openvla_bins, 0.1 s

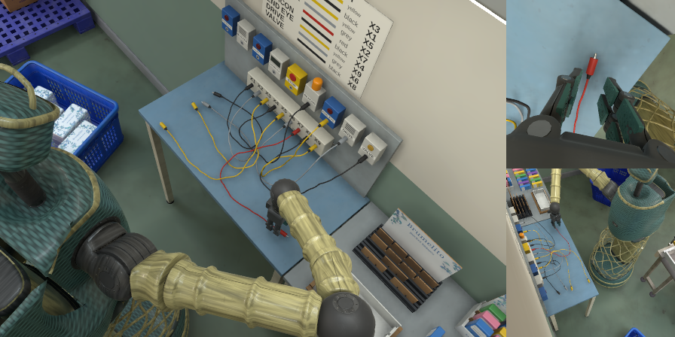R 82 186 1464, -5 49 87, -61 67 -41, 36. Base. Camera 2272, 6 -49 -87

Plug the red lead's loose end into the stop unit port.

128 130 132 128 128 128 56 128 128 128
